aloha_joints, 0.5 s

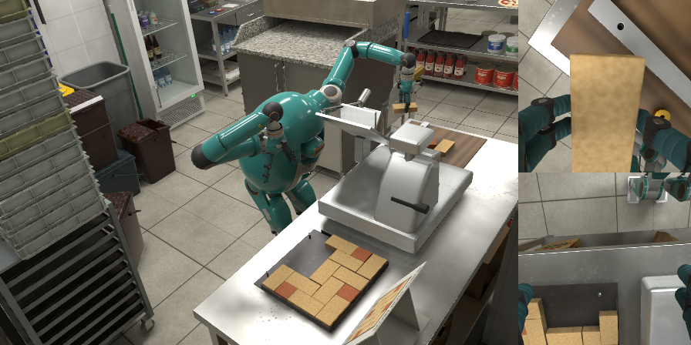R joints 134 118 -66 128 131 -115 -40, 271 -358 262, 0 0 -100, 0 100 0, 126, tips 0 -75 146, 12 74 147, -12 74 147. L joints 93 132 -72 112 -66 86 -47, 315 529 138, 0 0 -100, 63 -78 1, 49, tips 0 33 145, 12 -33 146, -12 -33 146. Torso joints 404. Base. Camera 1231 -1361 1190, -61 57 -56, 73 67 -12
[1.629, 2.307, -1.250, 1.962, -1.157, 1.494, -0.814, 0.39, 0.000, 0.033, 0.145, 0.012, -0.033, 0.146, -0.012, -0.033, 0.146, 2.335, 2.052, -1.150, 2.236, 2.285, -2.001, -0.702, 1.00, 0.000, -0.075, 0.146, 0.012, 0.074, 0.147, -0.012, 0.074, 0.147, 0.404, 0.000, 0.000, 0.000]

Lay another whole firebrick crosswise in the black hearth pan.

[1.630, 2.307, -1.246, 1.963, -1.157, 1.497, -0.812, 0.27, 0.000, 0.007, 0.137, 0.012, -0.013, 0.141, -0.012, -0.013, 0.142, 2.334, 2.055, -1.151, 2.236, 2.284, -2.001, -0.706, 1.00, 0.000, -0.075, 0.146, 0.012, 0.074, 0.147, -0.012, 0.074, 0.147, 0.404, -0.011, -0.039, 0.021]
